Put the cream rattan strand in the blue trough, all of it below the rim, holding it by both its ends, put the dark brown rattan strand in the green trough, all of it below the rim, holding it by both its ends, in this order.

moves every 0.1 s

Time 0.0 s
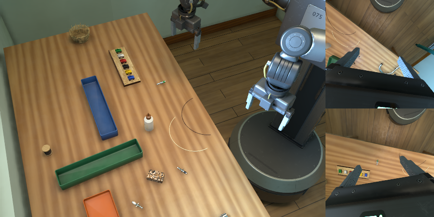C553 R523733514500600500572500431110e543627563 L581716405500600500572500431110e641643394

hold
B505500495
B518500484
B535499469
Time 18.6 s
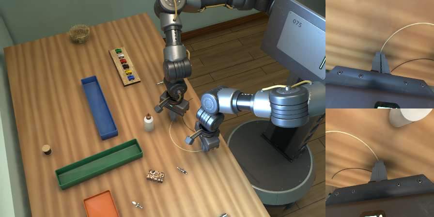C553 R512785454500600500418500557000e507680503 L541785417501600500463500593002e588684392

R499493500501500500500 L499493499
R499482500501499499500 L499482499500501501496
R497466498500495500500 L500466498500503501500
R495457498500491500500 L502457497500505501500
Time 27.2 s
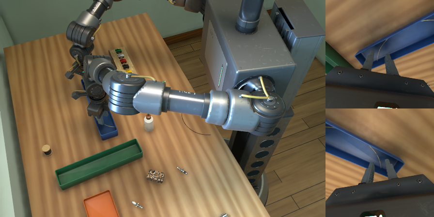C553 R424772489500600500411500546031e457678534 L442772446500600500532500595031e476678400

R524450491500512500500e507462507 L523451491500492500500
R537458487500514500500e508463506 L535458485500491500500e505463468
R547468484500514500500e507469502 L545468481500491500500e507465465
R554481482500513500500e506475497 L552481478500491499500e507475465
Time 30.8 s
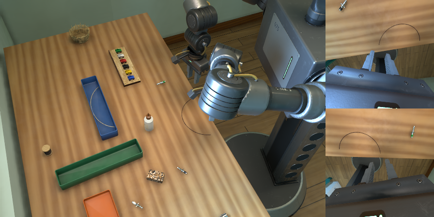C553 R531753480500600500440500580031e514659532 L546753434500600500502500600031e537656380

R499502500500500500489 L499502500500500500489
R500512500 L500512500
R501525500 L501525500
R500540500 L500540500
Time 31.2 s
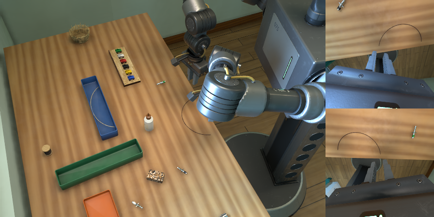C553 R531757480500600500440500580020e513662531 L546757434500600500502500600020e535660381

R499550499500499499500 L499550500500501500500
R499554500 L499554500
R500551500e495542494 L500551500e492543505
R501540500 L501540499
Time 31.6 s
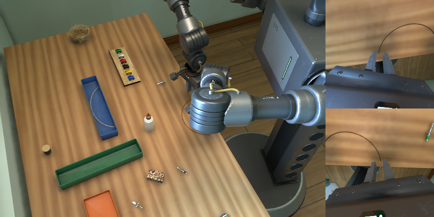C553 R531776479501600500439500580020e510679529 L545776434500600500503500600020e531678383

R501530500 L501530499
R500517500 L500517500
R500510500 L501510500
R500504500 L500505500
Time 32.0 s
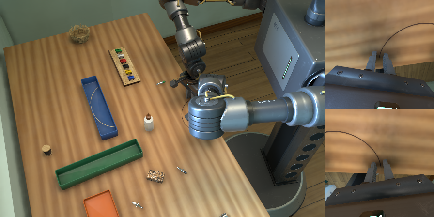C553 R531785479501600500439500580020e509686528 L545785434500600500503500600020e531685384

R500503500
L500502500
hold
R500502500500500500500
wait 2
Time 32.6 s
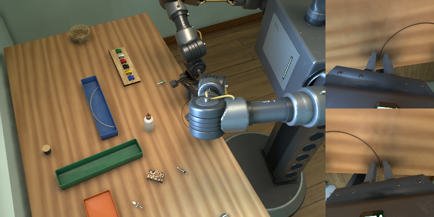C553 R531785479500600500439500580020e509687528 L545785434500600500503500600020e531685384

R500502500500500500497 L500502500500500500497
hold
hold
R500502501500500500497 L500502500500500500497
hold
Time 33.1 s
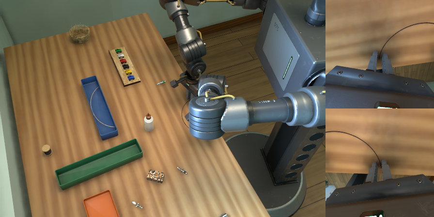C553 R531785479500600500439500580014e509687528 L545785434500600500503500600015e531685384

R500502501500500500497 L500502500500500499497
hold
R500502500500500499497 L500502500500500500497
hold
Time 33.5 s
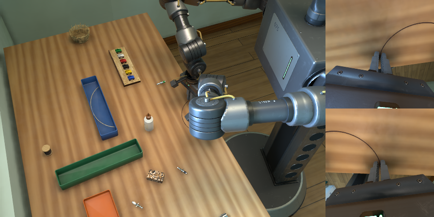C553 R531785479500600500439500580007e509687528 L545785434500600500503500600008e531685384

R500502500500500500497 L500502501500500500497
hold
hold
R500492499 L499492500
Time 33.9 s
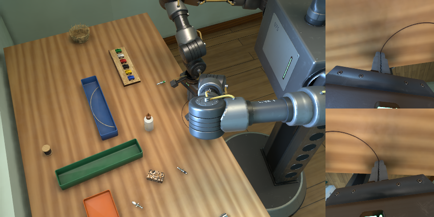C553 R531785479500600500439500580001e509687528 L546785434500600500503500600002e531685384

R500481499 L498480499501501500500
R498464498500502500496 L494464496501504500500
R500455496500503500500 L491455492500508500500
R500456495500505500500 L486456488500513500500
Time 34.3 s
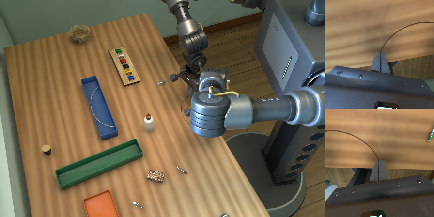C553 R530777479500600500441500580000e510677529 L544776433500600501507499600002e532676380

R501464495501507500500e505467498 L483464486500518500500e510464482
R502474495501508499500e504475496 L480474486500520500500
R503480494500508499500 L479480487500520500500
R504485494500508500500 L479484488500520500500
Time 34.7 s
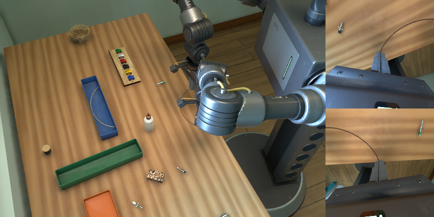C553 R531762477500600500449500586000e511667528 L536762428500600501533499595002e536664374

R503487494500509500500 L479487489500520500500
R504489493500508500500 L480489490500521500500
R504490493500508500500 L479491490500521500500
R504492493500508500500 L479492491500520501500
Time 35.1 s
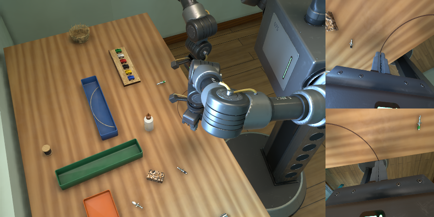C553 R533758474500600500459500591000e512664526 L528758424500600501557499582002e538661369

R504493492500508500500 L479493491500520500500
R505494490500508500500 L479494492500520500500
R505494490500508500500 L478494492499521500500
R505495489500508500500 L478495493500520501500
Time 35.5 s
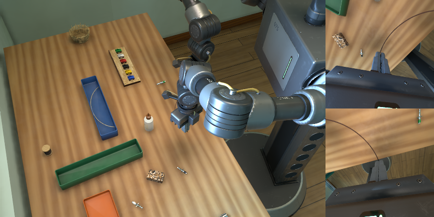C553 R534755471500600500469500595000e513662522 L520755420501600500577499564002e539659368

R504496489500508500500 L478495494500521501500
R504496487500508500500 L479496495500520501500
R504496486500508500500 L479497495500521500500
R504497486500508500500 L478497496500520500500
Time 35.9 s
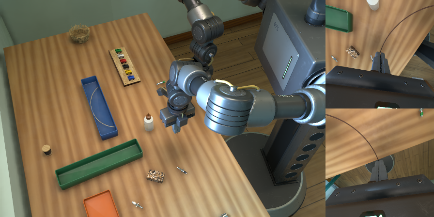C553 R536754467500600500478500598000e514661517 L513754418500600500590500544002e539657369

R504498486500509500500 L479498496500520500500
R503498484500509500500 L478498497500521501500
R503498483500508500500 L479498497500521501500e499494512
R503499483500508500500 L479498497500520501500e498495513
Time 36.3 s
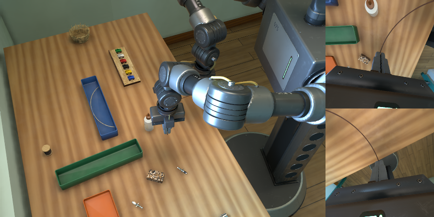C553 R537753460500600500491500600000e514660511 L503753417500600501599500514002e538656373

R502499482500508500500 L479498498500520500500
R502500481500508500500 L479499499500520500500
R500500480500508500500 L479500499500521500500
R500500479500508500500e505499482 L479501499500521501500
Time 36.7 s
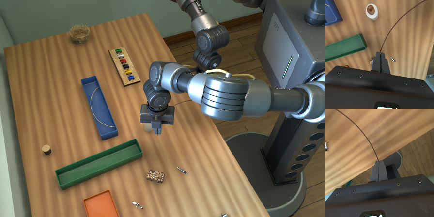C553 R538753453500600501502499600000e516661505 L495753416500600500599500487002e537655378

R499500478499508500500 L479500499500520501500
R498500477499508500500 L479500499500520500500
R497501476500508500500 L478500499500520500500
R494501474500508500500 L478502498500520500500
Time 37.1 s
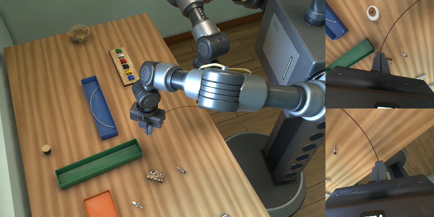C553 R537753444501600500513500599000e518661498 L487753416500600501592500461002e536656384

R492502473500508500500 L478502496500519501500
R490501475500506501500 L480501493500515501500
R490501479500504501500 L482500492500511501500
R493500487 L489500494
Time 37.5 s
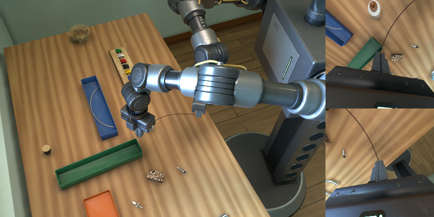C553 R534753435500600501521499598000e520663490 L479753413500600501582501442002e534658389

R497500495499501500500
R499500500
hold
hold
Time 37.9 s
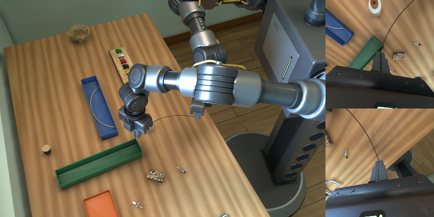C553 R533753433500600500522500598000e520663489 L478753413500600501581501441002e534659390

B503500500
B511500502
B524500505
L498502499500500499500 B537500508
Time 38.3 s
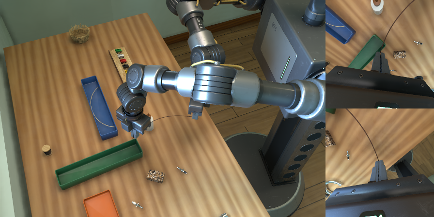C553 R530753432500600500521500598000e516663488 L475752412499600500581501442002e530659389

B549500510
B557501512
B564501514
B567501514
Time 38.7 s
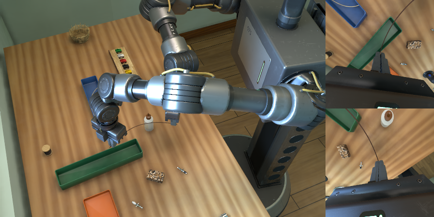C553 R508753425500600500518500598000e493663480 L454753402500600500583500444002e511659382

B566501512
B564501513
B559501511
B551501510
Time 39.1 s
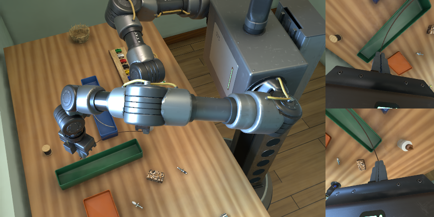C553 R486753417500600500515500599000e467663471 L433753393500600501585500447002e488659373

B539500507
B528500504
B514500502
hold
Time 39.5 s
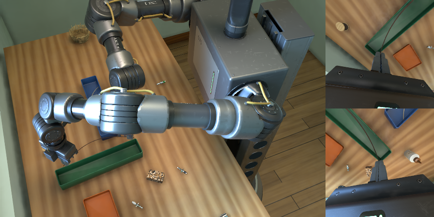C553 R471754411501600500513500599000e455663466 L419754386500600501586500449002e477659369

hold
hold
hold
hold
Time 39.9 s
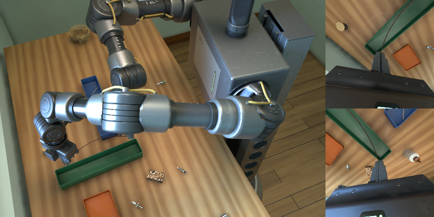C553 R472753412500600500513500599000e455663466 L420753386500600501586500449002e477659369

R499508500500498500500 L498508500500502500500
R500516501500495500500 L498516500499505500500
R499525501500491500500 L495525500499511500500
R497529501500487500500 L491529500500515500500
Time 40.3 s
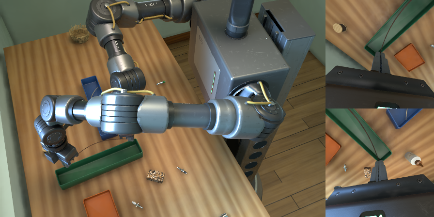C553 R472758412500600500507500600000e454667466 L419758386500600500582500443002e476663370

R497534501500486500500 L490534500500517500500
R498536501500488500500 L492537500500514500500
R500536500500492500500 L496537500500509500500
R500534500 L498535500
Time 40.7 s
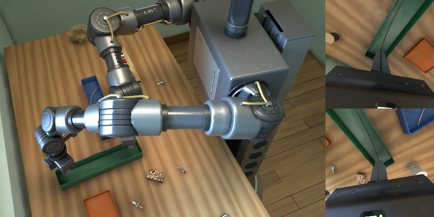C553 R471772412500600500491500600000e453676464 L415772386501600500570500429002e473673374

R500529500 L500530500
R500524500 L500525500
R500518500 L500518500
R500513500 L500512500
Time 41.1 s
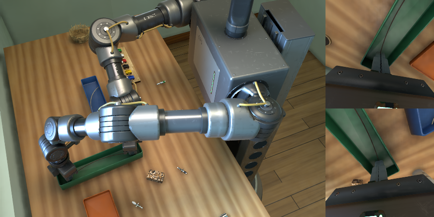C553 R471781412501600500490500600000e453683462 L415782386501600500570500429002e472681375

R500507500 L501506500
hold
L500500500
hold
hold
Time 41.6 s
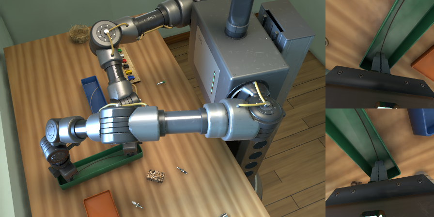C553 R471784412500600500491500600000e454685462 L415784386500600500570500429002e472683376

hold
R500499501500500501522 L500500501500500500520
R500499502499501501500 L501500503500499500500
R497500501499507501500 L503500504500493500500
R494500499500514500500 L506499504500486500500
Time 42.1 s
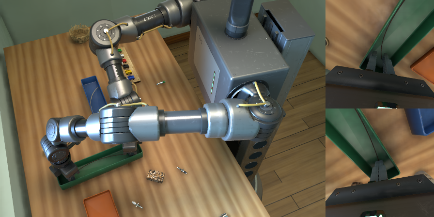C553 R470784412499600499496501600000e453685463 L416784387500600500574500433022e472683376

R492500497500518500500e500502500 L508499504500482500500
R491500495500519500500e500501499 L509500504500481500500
R491500495500519500500 L510500504500481500500
R491500496500519500500 L510500504500481500500
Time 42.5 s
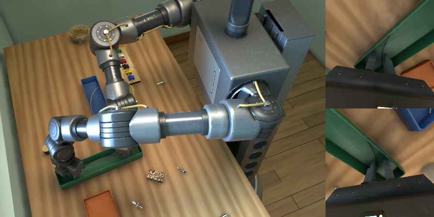C553 R467784410500600500521500598022e453686463 L420784389500600500588500453022e473682373

R491499496500519500500 L509499505500481500500e501503488
R491500497500518500500 L508500504500482500500e501507488
R495500497500512500500 L506500502500488500500
hold
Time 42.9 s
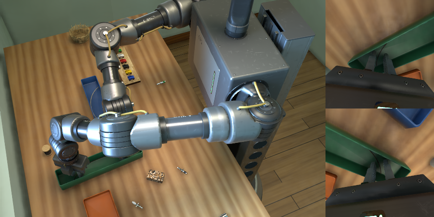C553 R464784409500600500540500592022e453688463 L422784390500600500596500472022e473683369

R500500500500501500500
hold
hold
R500492500500500500509 L500493500500500500509
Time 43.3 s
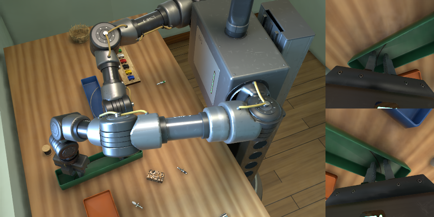C553 R464784409500600500541500591022e453688463 L422784390500600500596500472022e473683368

R501483500 L500484500
R501471500 L501471500
R503462501 L503461501
R507452502e501458506 L507452503500500499500
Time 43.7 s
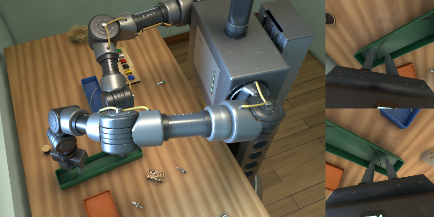C553 R465772410500600500541500591031e453681464 L423772390500600500596500472031e474676367

R513447503e505449505 L513447504
R516448504e507452505 L515448504
R515455504e506464506 L515454503
R511465503e505474505 L511465503
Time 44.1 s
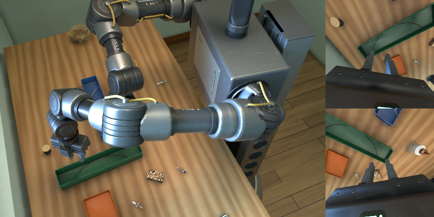C553 R470753411499600500540501591031e455664466 L428753391500600500596500472031e478661363

R507476502e505478503 L507476502
R504488501e504486501 L503489501
L501496500
hold
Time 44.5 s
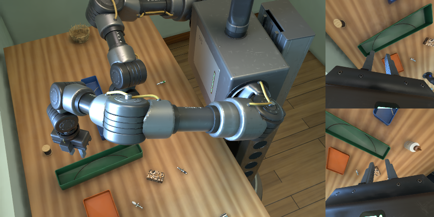C553 R472749411500600500541500591031e456658467 L429749392501600500596499472031e480657362

hold
hold
hold
hold
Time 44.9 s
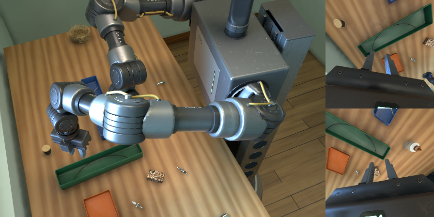C553 R472749411500600500541500591031e456658467 L429749392501600500596499472031e480657362

hold
hold
hold
hold
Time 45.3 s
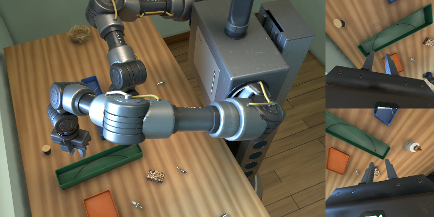C553 R472749411500600500541500591031e456658467 L429749392501600500596499472031e480657362

done
